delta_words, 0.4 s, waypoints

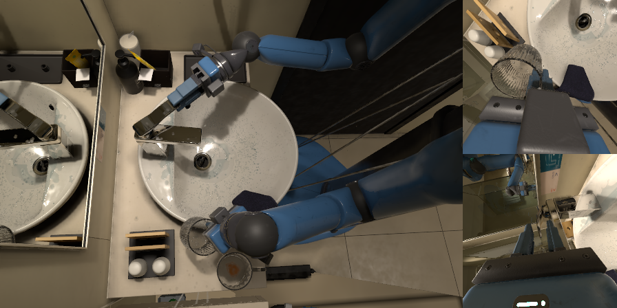R -82 663 352, -76 18 -62, 14 98 11, 28. L 17 741 67, -31 94 15, 73 13 67, 7. Camera 909, 7 95 32, 100 -8 0

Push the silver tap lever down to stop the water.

R right 0 L left 9 down 64 near 33 tipnear 11 cw 9 tipright 14 close 7
